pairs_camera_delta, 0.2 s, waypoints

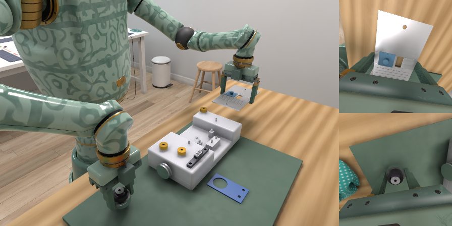R -118 200 566, -1 86 51, 63 -39 67, 47. L 254 -66 891, -1 86 50, 78 32 -54, 106. Base. Camera 513, 0 -86 -51

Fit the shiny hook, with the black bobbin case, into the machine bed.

R: position x=+18 y=-37 z=+4 rotation rx=+0.0 ry=-0.1 rz=+0.1 grip=-12 | L: position x=+0 y=-1 z=+0 rotation rx=-0.1 ry=+0.0 rz=+0.0 grip=-11 | base forward=+0 left=+0 turn_left=+0.0
